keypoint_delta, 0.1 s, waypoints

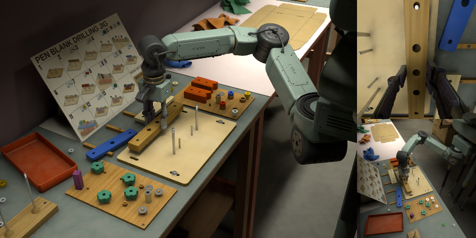R -91 764 1123, 0 100 0, -86 0 51, 37. Base. Camera 1668, -2 56 83, 100 3 0

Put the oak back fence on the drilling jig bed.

R500508500470500518530500482 B500500500
